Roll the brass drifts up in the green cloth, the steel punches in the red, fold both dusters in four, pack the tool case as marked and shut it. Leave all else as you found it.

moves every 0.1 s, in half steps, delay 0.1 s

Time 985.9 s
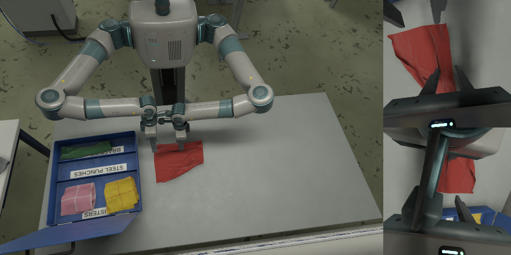C563 R465773356503597474511474404051e380691364 L496790366502599486488514598048e575698380

L501518503
L502514501500500500494
L501508498
L500504496500500500494
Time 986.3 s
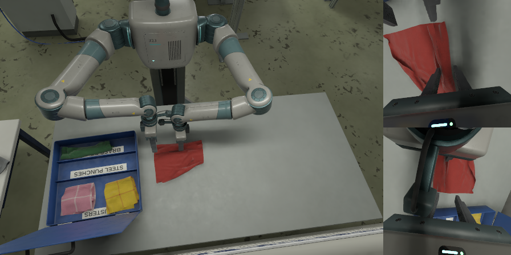C563 R465773355503597474511474404051e380691364 L496793366502599486488514598042e575700380

L500500496
L501500494500500500495
hold
L502500497
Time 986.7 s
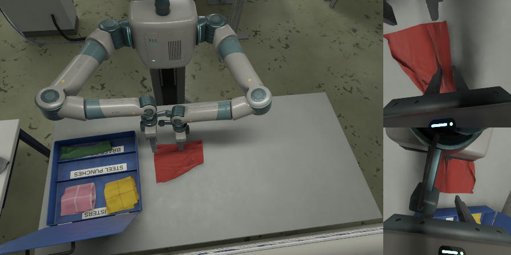C563 R465773356503597474511474404051e380691364 L496794365502599486488514598032e575701380

L502500497
L501500498
hold
L500500500500500500490
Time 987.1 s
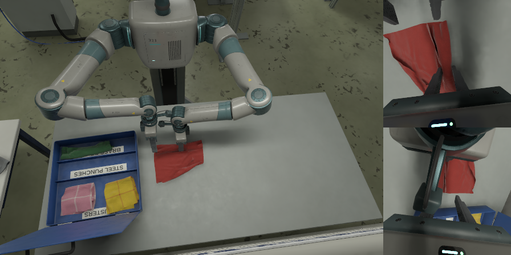C563 R465773356503597474511474404051e380691364 L496794364502599486488514598033e575701380

L501498503500500500490
hold
L501500503
L501500503500500500490
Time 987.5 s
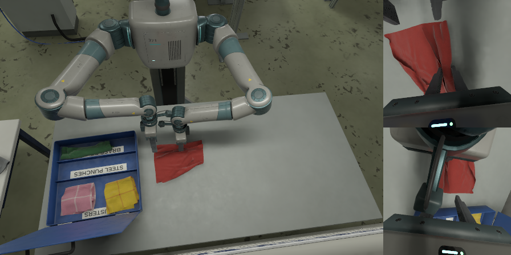C563 R465773356503597474511474404051e380691364 L496794364502599486488514598030e575701380

L501500503500500500490
hold
hold
hold
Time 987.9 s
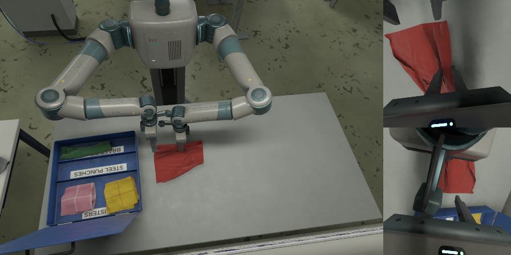C563 R465773356503597474511474404051e380691364 L496794364502599486488515598029e575700380

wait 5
R501498503497500501500 L501500503508500502500
L500496504515500502500
R501498503494498499500 L502490505526500503500
R503498504491498500500 L499486506534500505500e501496498
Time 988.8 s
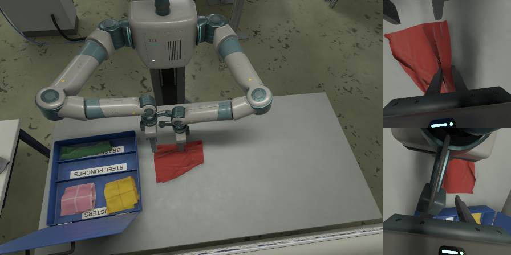C563 R465773356503596473511473404051e381691364 L496793364502599490488510599029e575701380

R503498506491498500500 L499482506538500505500
R505498507491500500500 L498480508540500506500
R507498508489500499500 L498480508542500507500
R509498509489500499503 L498480508542500507500
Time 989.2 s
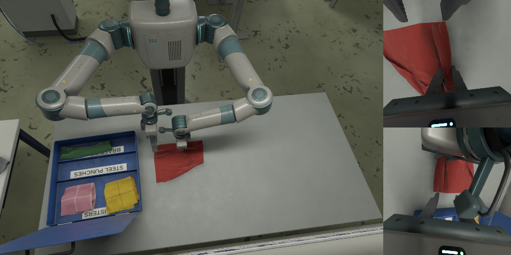C563 R465773356504595469512469406051e381691364 L496792365500599510488490599029e575701380

R510498508489500499500 L498482508542500507500
R510498508489500499500 L499478506542500507500
R510498508489500499500 L499478506542500507500
R511500509489500499500 L499478506542500507500
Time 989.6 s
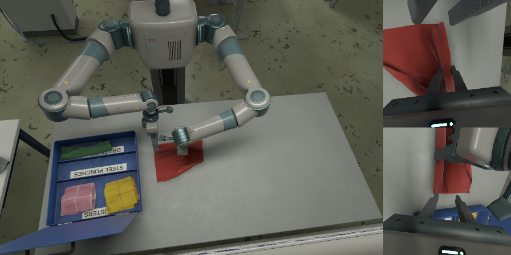C563 R467773357504593464511463408054e384692363 L496789365496595532489468594029e573705379

R519502515485500498500 L498482508541500505500
R528506520480500498503 L498484508541500505500
R541510530472500496500 L499486506540500506500e457534490
R551512535468500496504 L499488506540500506500e457536492
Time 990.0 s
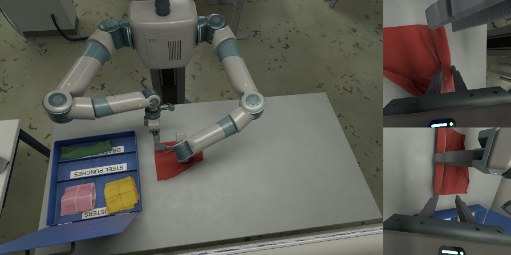C563 R469773359505590456511456411057e390694361 L496787366494585552490448584029e568710378

R559512538463500496500 L501488507538500505500e451536489
R560512540462500495500 L501488507538500505500e447540489
R562512541462500495500e646534490 L501488507538500505500e444540489
R559510542462500495500 L499488506538500505500
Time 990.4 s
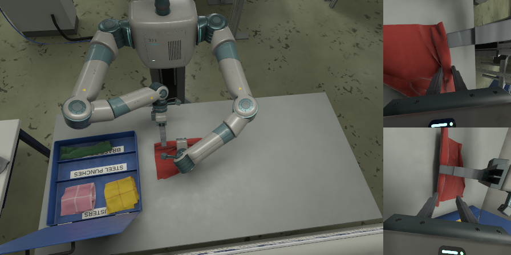C563 R478776364507580440510440421058e409700358 L496786367492572569491431572029e561715377

R551508535466500495500e642508504 L499490506534500505500
R541506530474500497500e617500508 L500490504526500503500
R524502518483498497500e574488507 L500492504517500503500
R512500511
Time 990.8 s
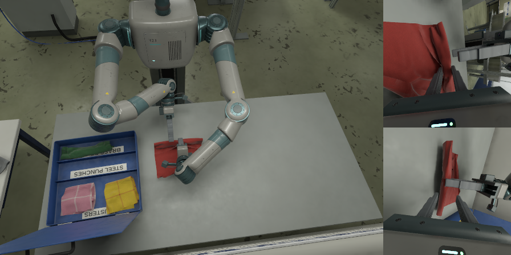C563 R486777369509569428508427432058e429702359 L496784367490559580493419559029e555720376

L498496503
hold
hold
hold
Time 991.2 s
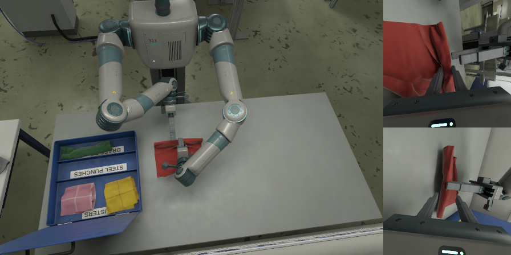C563 R487777369510567426509426434058e431701359 L496784367490557582493418557029e554721376

R500512500500502500500
R500526496
R501536487
R502536476
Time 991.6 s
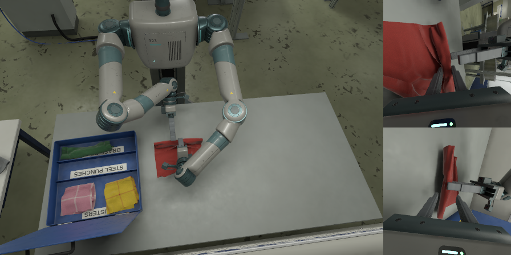C563 R487779369509567426508426434058e431703359 L496784367490557581493418557029e554721376

R502532471
R502530471500500500494
R503524474
R502516480500500500490
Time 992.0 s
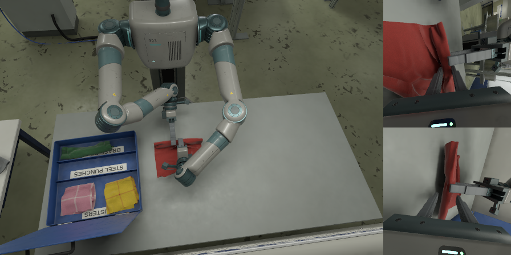C563 R487785364509567426508426434052e428705359 L496784367490557582493418557029e554721376

R502508488
R501500494
R501498498
hold
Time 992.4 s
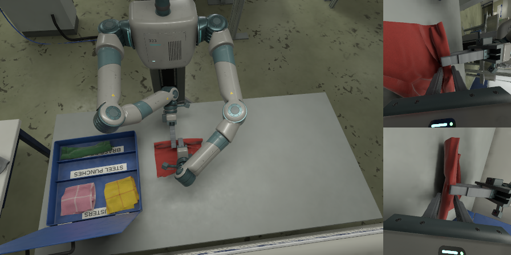C563 R487786362509567426508426434042e427706359 L496784367490557582493418557029e554721376

hold
R499498502500500500490
hold
hold
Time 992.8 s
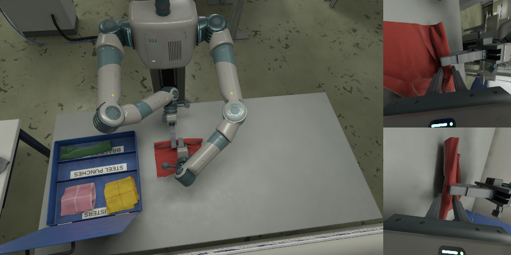C563 R487786362509567426508426433032e427705359 L496784367490557581493418557029e554721376

hold
R500496500500500500488
hold
R500496500
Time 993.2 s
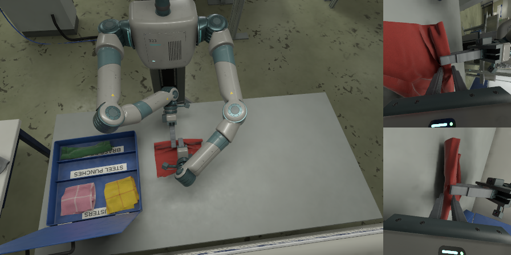C563 R487787362509567427508426433023e427705359 L496784367490557581493418557029e554721376

hold
hold
R500496500498500499490
hold
R502494501498500499491
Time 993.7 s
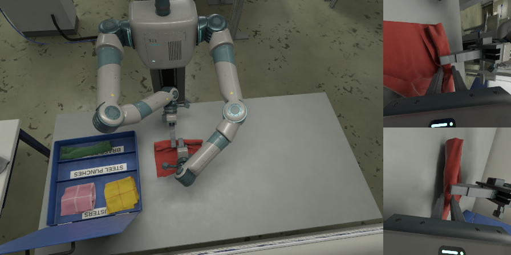C563 R487787362509568427508426433018e427705359 L496784367490557581493418557028e554721376

R502496501498500499491
R502496501498502499491
hold
hold
hold
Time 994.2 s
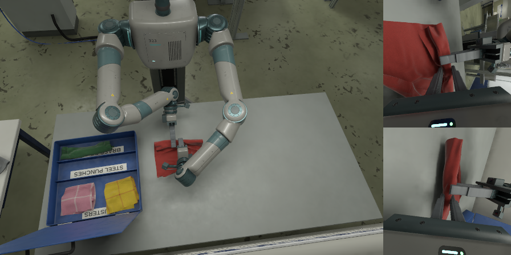C563 R487787362508567427508426433018e427706359 L496784367490557581494418557028e554721376

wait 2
L497500505500500500510
hold
R500496500498500499492
R499496502500500500492
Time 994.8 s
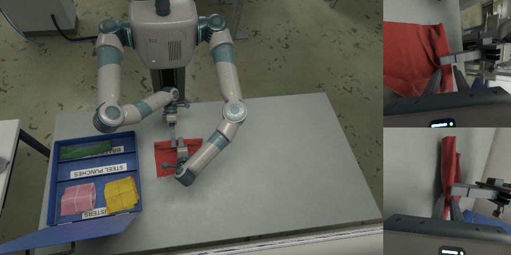C563 R487787362508567426508426433016e427706359 L496784367490557581494418557038e554721376

R499496502500500500492 L501498503
hold
hold
L501498503500500500495
hold
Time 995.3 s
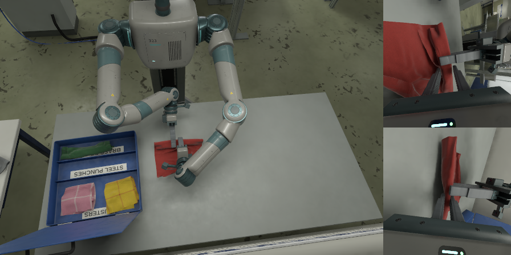C563 R487787362508567427508426433016e427705359 L496784367490557581494418557038e554721376

hold
L500498504500500500503
hold
L500498504500500500504
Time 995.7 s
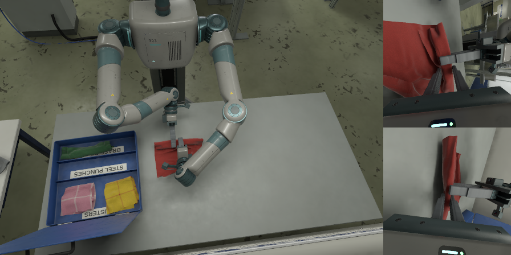C563 R487786362508567427508426433016e427705359 L496784367490557581494418557037e554721376

hold
L499498502500500500503
hold
hold
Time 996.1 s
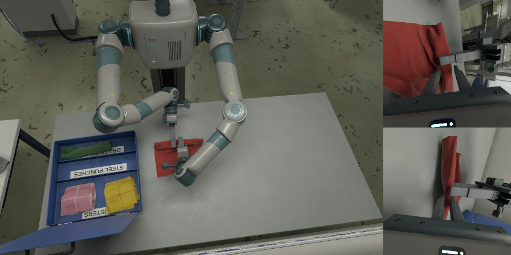C563 R487787362508567427508426433016e427705359 L496784367490557582494418557044e554721376

hold
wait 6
R501494503 L500490496498500499500
R499494502501500498500 L503482486
R500490500503498499500 L508472473497500498500
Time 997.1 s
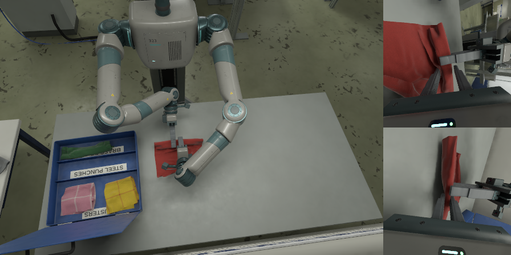C563 R488786362508567427508426433016e427705359 L496784366490557581493418557044e554721376

R500490500505498498500 L515464465492500498500
R500490500507498499500 L525462464485500498500
R501492503512500500500e479476497 L539460471477500496500
R501494503515500502500 L555466483468500496500
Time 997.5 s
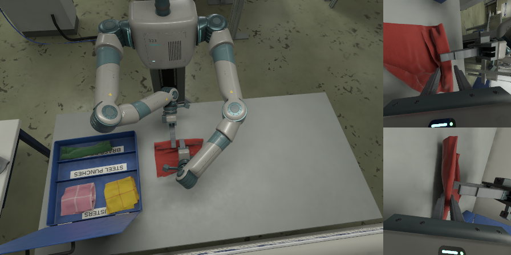C563 R487786361509570429508429430016e424703358 L499779361491562578493422562044e555716375

R500494504517500503500 L569470495459500495500
R500496504520500502500 L579474503455500495500e620428531
R500496504520500502500 L578476507453500494500
R499498506524500502500 L568480510453500494500
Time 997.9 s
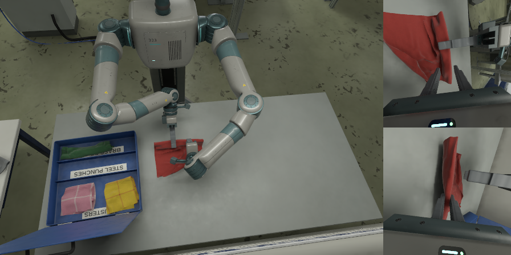C563 R488785361508577436509436424016e421699358 L510775360493578562491437577044e572705379

R499500506529500502500 L550484512455500495503
R497502505535500503500 L531490510459500495500
R499502506541500505500 L517494507462500495500
R498500508545500505500 L507498504463500496500
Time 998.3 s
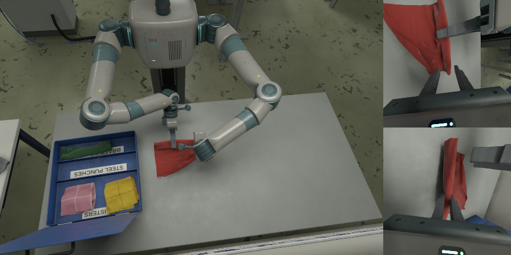C563 R487786362506586450510450414016e415697358 L517773361495590543489457590047e585697385

R500500509546500503500 L503500502463500496500
R500500509546500503500 L503500504463500496500e529474518
R500498509546500503500 L501498503463500496503
R500496509548500504500 L500498504463500496500
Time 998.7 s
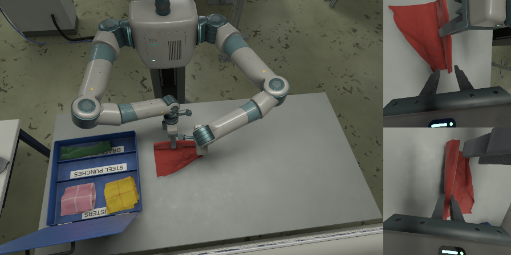C563 R487787363503596473512473404016e408694358 L518773361498597524488475596050e591693388

R499496511547500506500 L499498506463500496500
R499496511548500504500e490508501 L499498506463500496500
R499496511547500506500 L499498506463500496500e516480513
R500494509546500503500 L497498505463500496500
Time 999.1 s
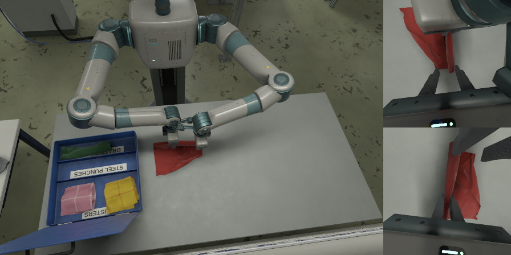C563 R487787364500600498512498401016e406695359 L518774362500600505488495599050e594690391

R501492510546500503500 L498496503463500496503
R500494509546500503500 L497496505463500496500
R500494509547500506500 L497496505463500496500
R500492509547500506500 L495496504463500496500
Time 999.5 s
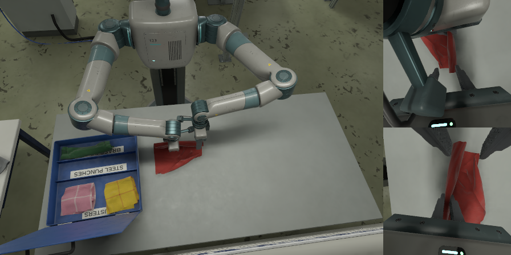C563 R487787365498597523512523403016e407700358 L518773362502599486488514598053e596688392

R500492509547498506500 L494496503463500496500
R500490509548500504500 L493496505463500496500
R499490511546500503500 L485498510462500495504
R497490510545500505500 L467502518459502495500
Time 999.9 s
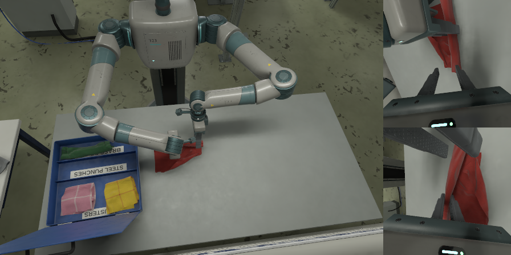C563 R487786366495588547511547412016e411707358 L517773362505594467489533594057e595688392

R498490508543500506500 L448508524457502494500
R498492508543498506500e554544505 L432510528455500495500
R499492506541500505500e556544506 L423514531453500494500
R497492505541500505500e557546509 L418512532453500494500
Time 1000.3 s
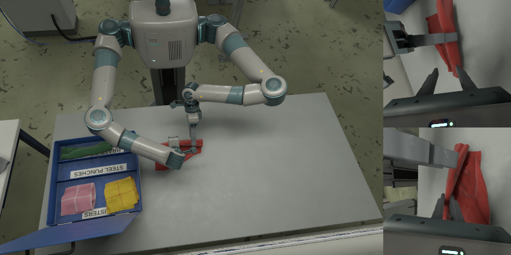C563 R487785367492575566509566426016e418714359 L509775366507584446490554583057e582694383

R497492505539500504500e559546510 L418512532455500495503e333552434
R499492506535500503500 L427508528461500496500e338526446
R499494506526500503500 L443504523469500499500e358504462
R499494506515500502500 L463502516480500498500e404494479
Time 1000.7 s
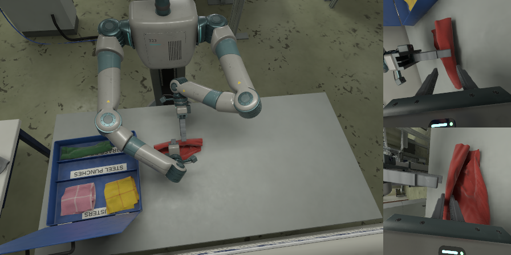C563 R487785367491561579508579440016e425720360 L497777370509570429491571570060e557700375

L482500511489500499500
hold
R501498503503500499500
hold
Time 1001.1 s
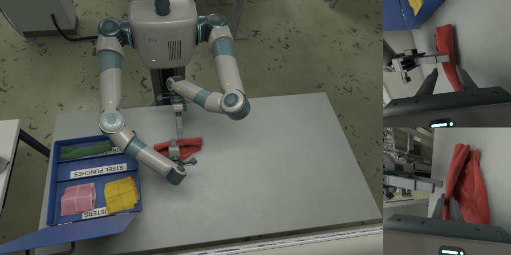C563 R487784368491558581507581442016e426721361 L495777371509567426492574566060e550700373

hold
R499496502
L499500502
L500510496
L502520488500502500500
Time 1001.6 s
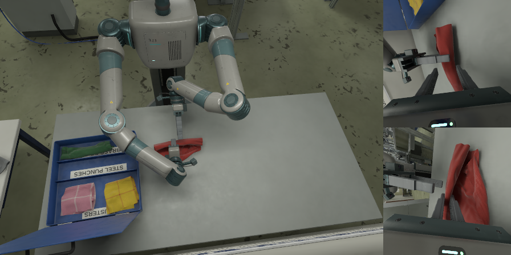C563 R487785368491558581508582443016e426722361 L495777371509567426492574566060e550700373

L504530477
L505532471
L504532468
L503528470500500500492
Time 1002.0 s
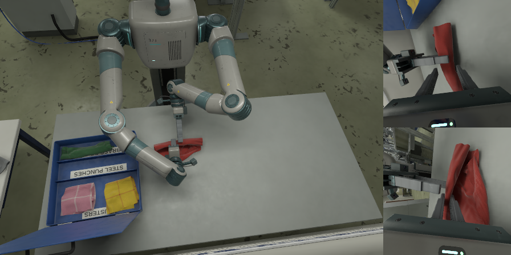C563 R487784367491558581508582443016e426721361 L496782367509567426492574567060e553702374

L503522474
L502516480500500500487
L502508488
L501502494
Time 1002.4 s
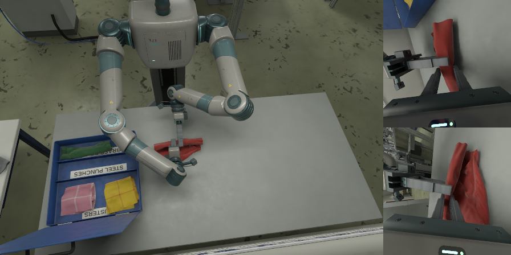C563 R487784367491558581508582443016e426721361 L496785363509567426492574567042e555703374

hold
hold
L500496500500500500490
hold
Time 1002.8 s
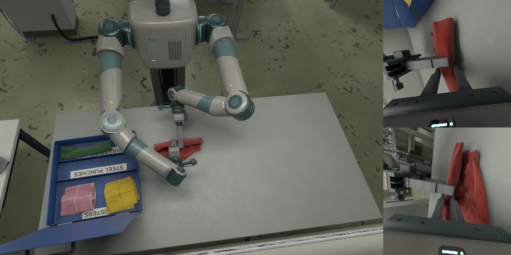C563 R487784367491558581508582443016e426721361 L496786362509567426492574567034e556703374

L499496502500500500490
L499496502500500500490
R500498504499498502500 L499498502500500500490
L499498502500500500490
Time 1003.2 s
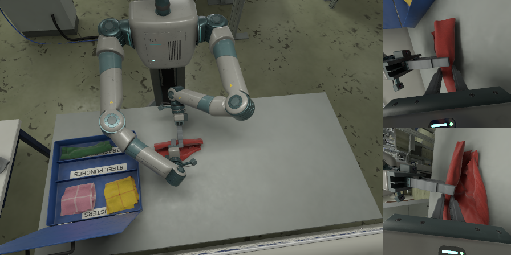C563 R487784367491557581508582443016e426722361 L496785362509567426492574567031e556703374

L499498502500500500490
hold
hold
hold
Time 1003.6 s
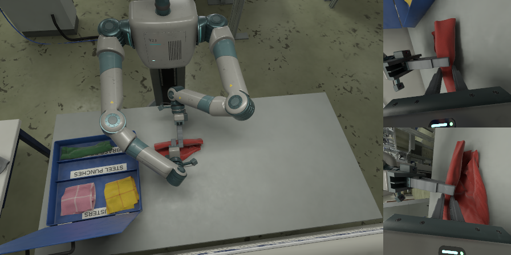C563 R487784367490557581507582443016e427722361 L496786362509567426492574566031e556703374

R498498503498500499510
hold
R499500502 L499496502500500500490
R499496502500500500494 L499496502500500500490
L499496502500500500491
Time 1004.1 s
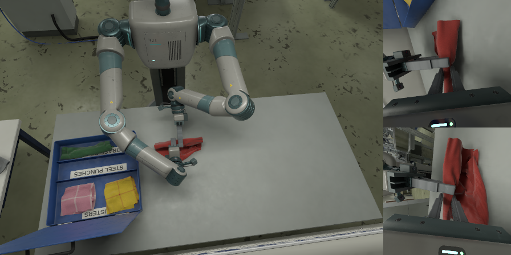C563 R487784367491558581508582443028e427721361 L496786362509567426492574567018e556703374

L499496502500500500491
L501498503500500500491
hold
R501498503498500499497
R501498503498500499496
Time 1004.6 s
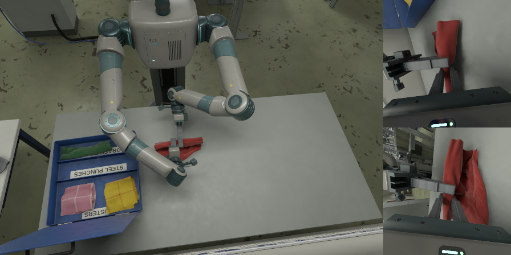C563 R487784367490557581508582443026e427722361 L496785362509567426493574566018e556703374

R500500504498500499510
hold
R498500503500500500504
L499496502500500500492
R498498503500500500497 L499496502500500500492
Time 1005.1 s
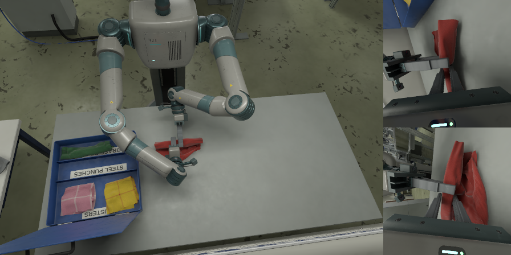C563 R487784367491558581508582443033e427722361 L496786362509567426493574567017e556703374

L499496502500500500492
hold
hold
R499498502499500502490
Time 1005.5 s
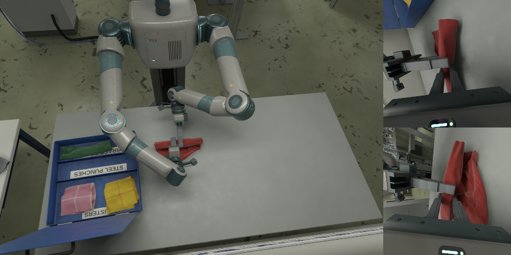C563 R487784367491557581508582443032e427722361 L496786362509567427493574567016e556702374

R501498503499500502490
R501498503499500502503
L500498504500500500500
hold
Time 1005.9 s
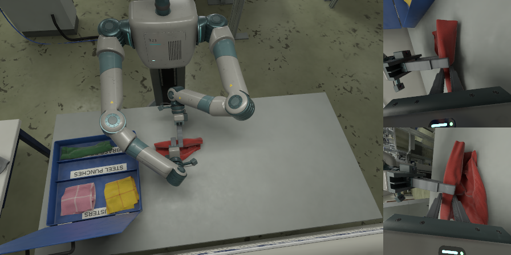C563 R487784367490557581507582443032e427722361 L496786362509567427493574567016e556702374

hold
hold
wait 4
R496498503
hold
